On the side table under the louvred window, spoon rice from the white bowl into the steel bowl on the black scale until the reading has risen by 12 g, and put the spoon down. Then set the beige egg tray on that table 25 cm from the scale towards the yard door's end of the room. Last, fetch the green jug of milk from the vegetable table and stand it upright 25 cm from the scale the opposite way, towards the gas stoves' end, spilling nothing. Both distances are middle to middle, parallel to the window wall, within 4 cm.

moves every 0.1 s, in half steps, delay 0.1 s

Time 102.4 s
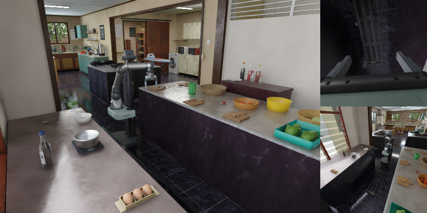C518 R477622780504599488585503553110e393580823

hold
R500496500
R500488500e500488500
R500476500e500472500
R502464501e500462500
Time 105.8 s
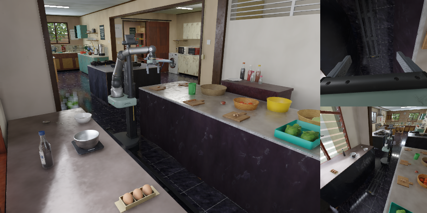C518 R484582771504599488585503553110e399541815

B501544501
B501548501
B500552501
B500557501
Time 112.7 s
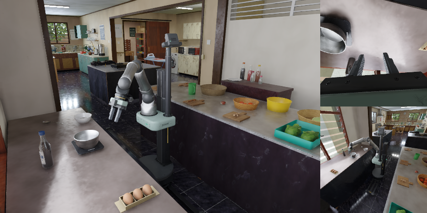C518 R427614539470590467576502435044e456548647

R382518525496520505500
R382518528496518505500
R384518532496518505500
R386518539496518505500e475506506
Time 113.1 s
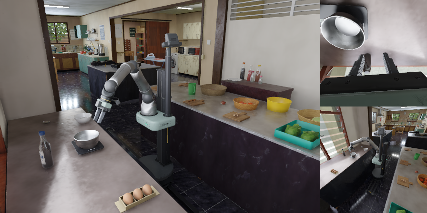C518 R401618546463588469566501425044e448549649

R387518545496518505500
R389516549496518505500
R391518556496520505500
R394518561497518503500
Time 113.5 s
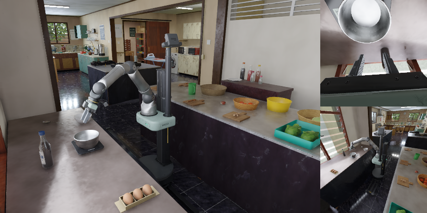C518 R376622556456585473554501416044e442550651

R394518564497518503500
R395518567496518505500
R401518569498518506500
R401518575498518506500
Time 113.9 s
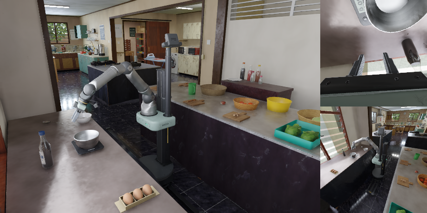C518 R353627571450584477542501409044e434551654

R406518578498516506500
R411516585499516504500
R417516587499518504500
R418518588499518504500e477506515
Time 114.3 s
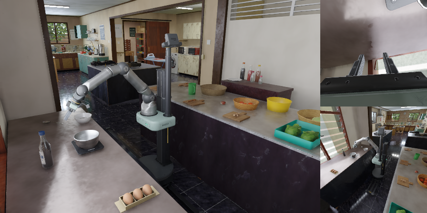C518 R333630589444581483530501405044e427553659

R422518591499516504500e475506516
R423518592499516504500e472508519
R427516593498516506500
R434516591499514504500
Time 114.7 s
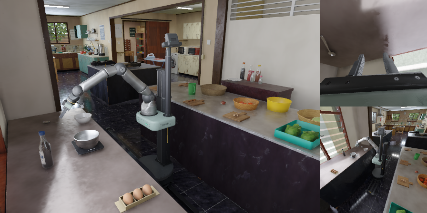C518 R316634610440579490517501402044e421554663

R443516593499514504500
R449516592499514504500
R456514590500514503500
R457512591500514503500
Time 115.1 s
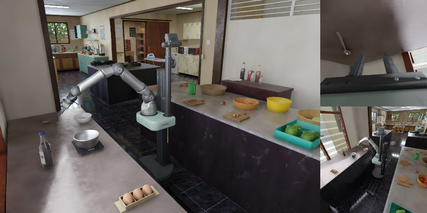C518 R304638630437577496507500400044e416556668

R457512591499512504500
R460514591499512504500
R463514584500512503500
R467512576500512503500
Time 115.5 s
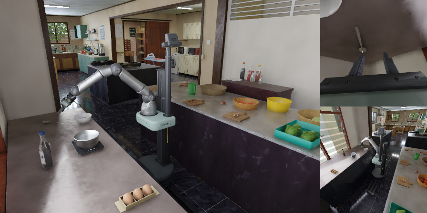C518 R295641651435576502497500400044e411557674

R471510564500510503500
R478508549500506503500
R485504534500504503500
R491502521500504500500
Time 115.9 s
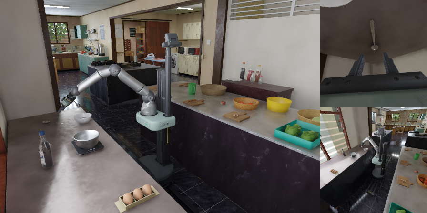C518 R289643664433574506491500400044e408559678

R497502507500502500500
hold
hold
hold
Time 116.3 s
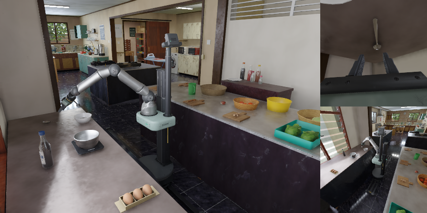C518 R289643665433574507489500401044e407559679

R494506501
R487514500
R477526497
R468536495500498500500
R460544496
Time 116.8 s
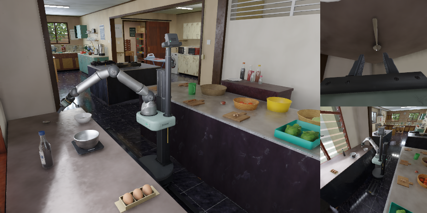C518 R286646665433574507489500401044e404563678

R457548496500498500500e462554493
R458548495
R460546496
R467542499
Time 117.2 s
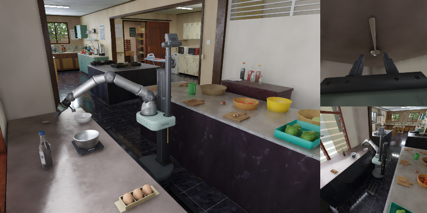C518 R277657664434575506491500400044e396574678

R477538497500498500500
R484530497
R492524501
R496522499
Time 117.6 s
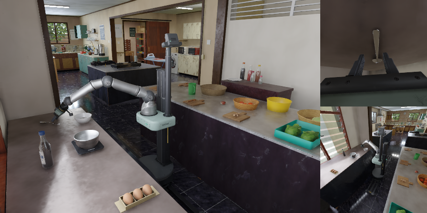C518 R271665664434575506492500400044e390584678

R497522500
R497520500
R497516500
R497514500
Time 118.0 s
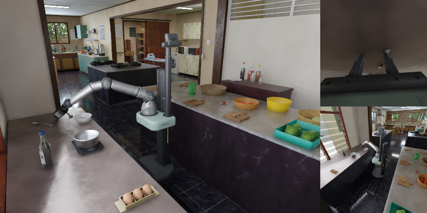C518 R270670664434575506492500400044e389587678

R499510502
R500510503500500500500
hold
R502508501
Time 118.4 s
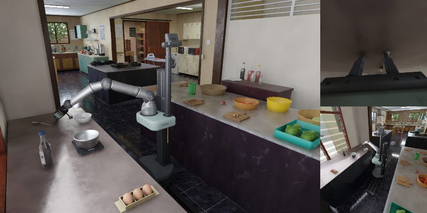C518 R270671664433574505492499400044e389588678

hold
hold
R502504501
R502496501
R504484501
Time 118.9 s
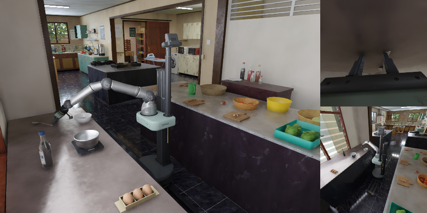C518 R270671664433574505492499400044e389588678

R506470499
R505456494
R502448488
R495442481500500503500
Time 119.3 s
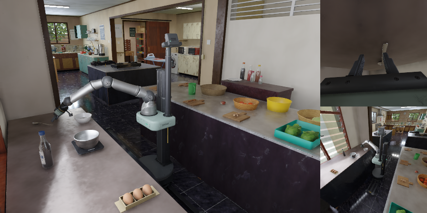C518 R271663663433574505492500400044e390584678

R490440474
R487444472500500503500
R487452474500502503500
R491466480500502503500
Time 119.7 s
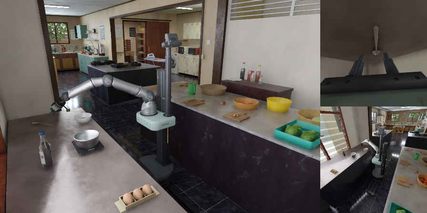C518 R268650658432573506492500400044e392581678

R494478488
R498490496
hold
hold
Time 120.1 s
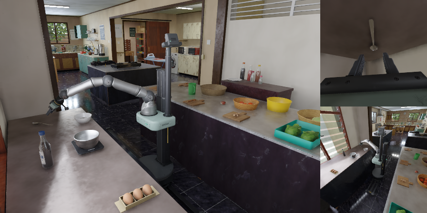C518 R267646656431572506491500400044e392581676

hold
R501500498
R503500497 B500498500
R502500494 B500497500
R503500493 B500496500
R508500491 B500495499
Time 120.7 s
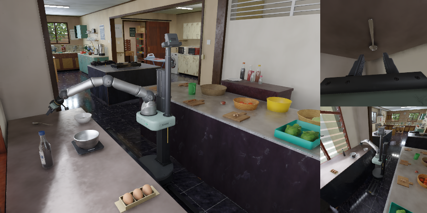C518 R267646655431572506491500400044e392581676

R509500489 B500493499
R508500486500498500500 B500492499
R511500480 B499491500
R514500480 B499490500
